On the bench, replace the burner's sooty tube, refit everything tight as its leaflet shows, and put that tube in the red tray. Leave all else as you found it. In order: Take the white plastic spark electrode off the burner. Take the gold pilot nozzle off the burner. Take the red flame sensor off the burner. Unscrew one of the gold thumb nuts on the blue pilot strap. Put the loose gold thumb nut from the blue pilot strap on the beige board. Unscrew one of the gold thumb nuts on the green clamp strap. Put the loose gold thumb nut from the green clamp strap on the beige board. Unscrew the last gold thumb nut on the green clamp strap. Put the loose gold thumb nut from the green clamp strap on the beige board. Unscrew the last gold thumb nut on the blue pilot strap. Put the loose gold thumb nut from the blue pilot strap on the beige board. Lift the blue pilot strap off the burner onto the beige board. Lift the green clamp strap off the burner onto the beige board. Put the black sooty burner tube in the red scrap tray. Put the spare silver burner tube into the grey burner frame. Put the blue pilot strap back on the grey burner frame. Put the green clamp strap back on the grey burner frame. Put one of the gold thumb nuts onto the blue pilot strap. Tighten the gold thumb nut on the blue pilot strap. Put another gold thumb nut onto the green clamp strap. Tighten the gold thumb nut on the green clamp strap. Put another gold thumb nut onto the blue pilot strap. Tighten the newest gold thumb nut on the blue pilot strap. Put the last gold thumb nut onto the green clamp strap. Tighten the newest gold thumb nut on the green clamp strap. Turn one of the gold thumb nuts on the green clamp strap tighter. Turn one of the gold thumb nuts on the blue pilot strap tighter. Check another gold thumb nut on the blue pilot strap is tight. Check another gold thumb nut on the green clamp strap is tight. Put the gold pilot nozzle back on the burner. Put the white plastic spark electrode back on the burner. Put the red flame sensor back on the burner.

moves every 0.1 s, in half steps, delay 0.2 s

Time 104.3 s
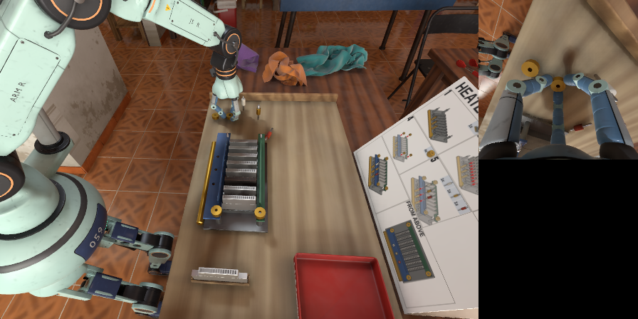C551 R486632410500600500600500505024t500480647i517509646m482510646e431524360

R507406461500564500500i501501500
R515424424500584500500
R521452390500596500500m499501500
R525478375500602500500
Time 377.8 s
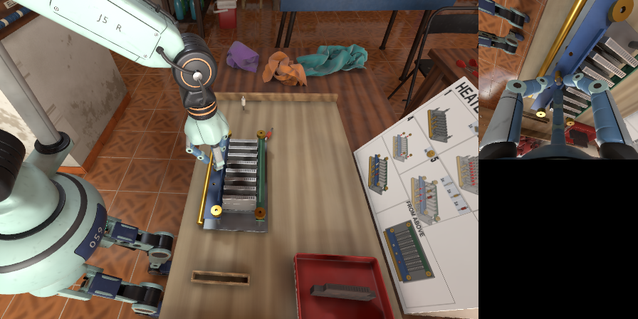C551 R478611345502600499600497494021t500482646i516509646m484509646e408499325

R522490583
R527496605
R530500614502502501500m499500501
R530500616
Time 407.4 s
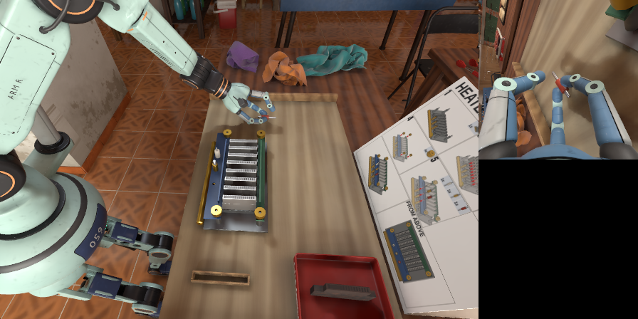C551 R515628402579561496439579503023t500468646i512506645m487506646e429524362

R500490500
R500478498
R500468498
R500458500505504503500
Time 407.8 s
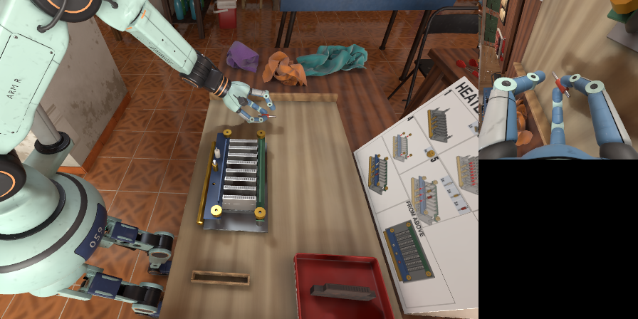C551 R515626402579561496439579503023t500468646i512506645m487506646e428522361

R501446498525522519500
R501434494547542534500
R500432492555556540500
R496434491552562543500
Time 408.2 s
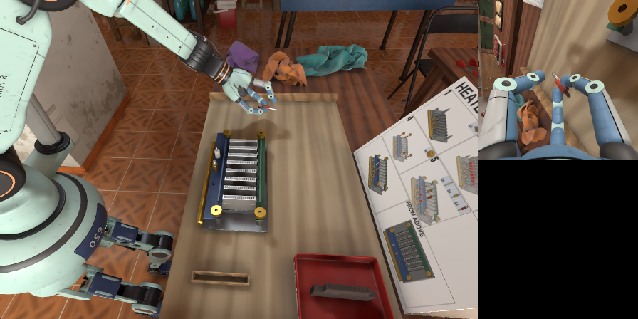C551 R515617401573569495433572520023t500468646i512506646m487506646e425517357

R492440485548566546500
R486444477545574549500
R479456462539582550500
R471476449531586550500
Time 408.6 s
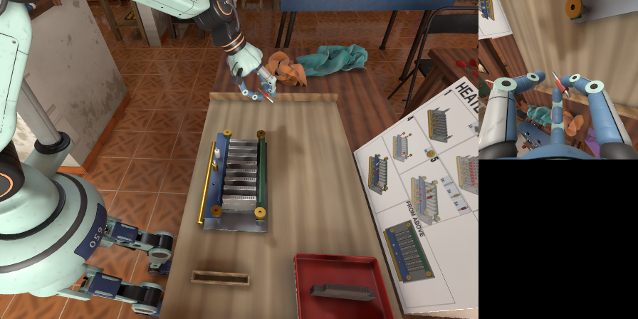C551 R512602397541591497445527579023t500468646i512506646m487505646e424512349

R470490445522580548500
R471498449512568542500
R479502462505548530500
R489502480500524516500
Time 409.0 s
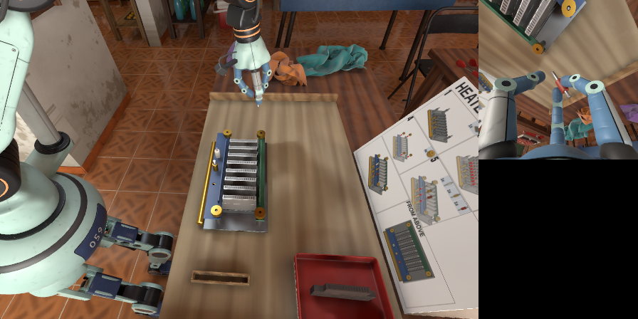C551 R506598388510599500490501599023t500468646i512506646m487505646e427514345

hold
R500502498
R502502500500500500500
hold
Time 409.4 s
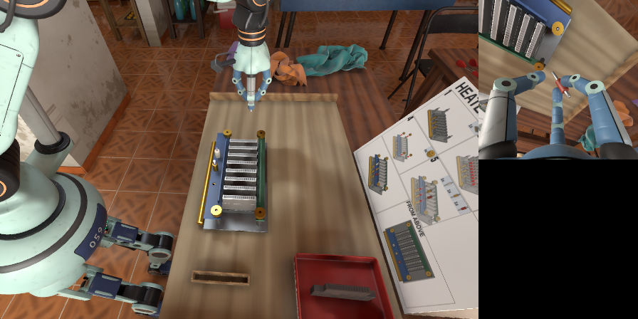C551 R504598385500600500506500600023t500468646i512506646m487505646e430515344

R500500498
R500498498e496506499
R500498500e495516497
Re493524498
Re493526498
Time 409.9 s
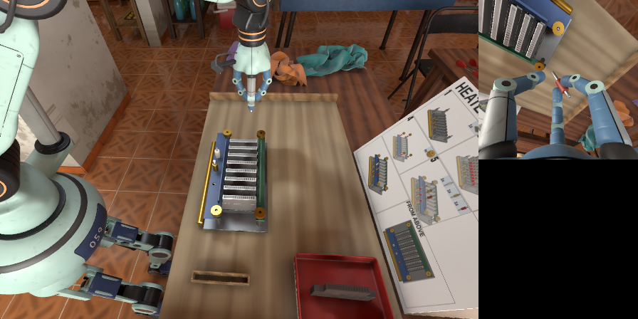C551 R504598384500600500506500600023t500468646i512506646m487505646e430516344

Re495528497
Re495528497
R500500500e496524499
R500502500e498516499
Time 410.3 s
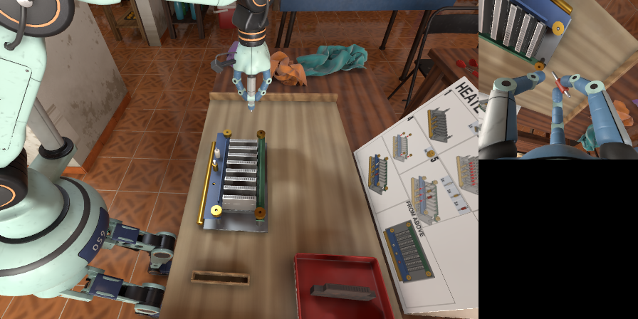C551 R504598384500600500506500600023t500468646i512506646m487505646e428523343

R500502500e498508499
hold
hold
R487500479498518492500
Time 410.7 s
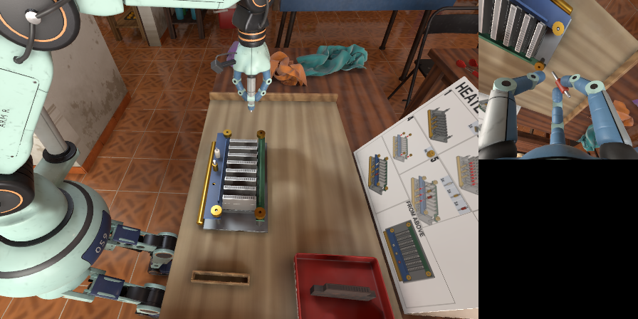C551 R504598384500600500506500600023t500468646i512506646m487505646e428525343

R473500455494540485500
R457498432494564477500
R450500420498582467500
R445500415503590460500
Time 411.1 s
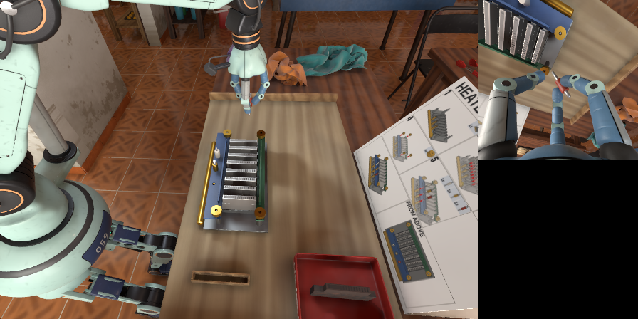C551 R501598380505600498520501598023t500468646i512506646m487505646e423520340

R445498415506592457500
R447500416512590456500
R447502416517588453500
R446504414523586451500
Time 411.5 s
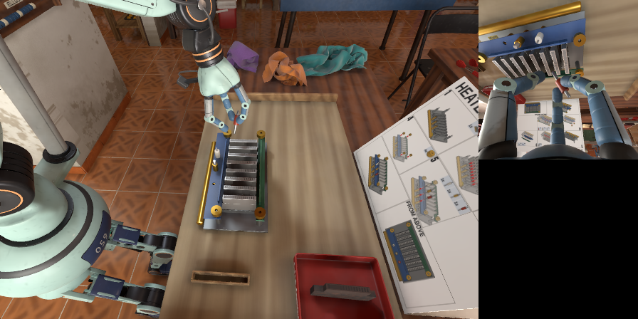C551 R490598361529595488574486566023t500468646i512506646m487505646e402508328

R447510418527580450500
R457526432528568454500
R469540448526554461500
R483548471515532476500
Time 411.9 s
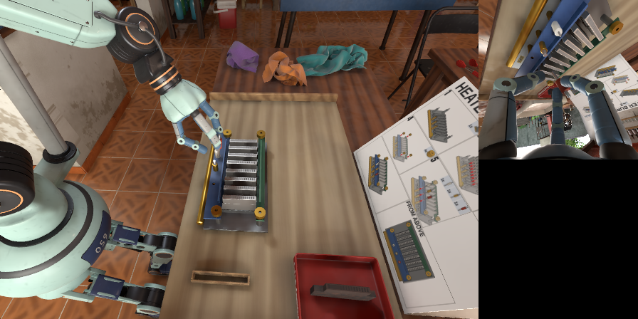C551 R479599342551583477586449506023t500468646i512506646m487505646e384503317

R493552489506512490500
R500534500
R502512500
hold
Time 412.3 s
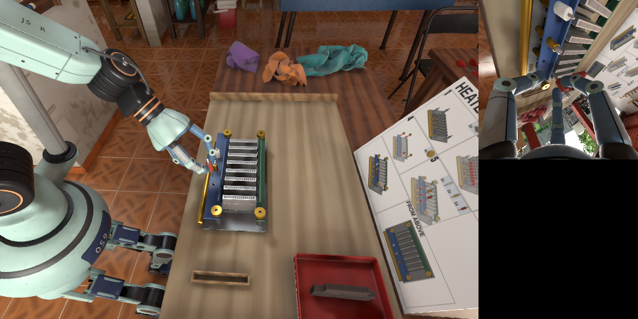C551 R474609335560575473573435478023t500468646i512506646m487505646e383503317

hold
R501508496507500511500
R502516493513500520500
R505518495510498514500
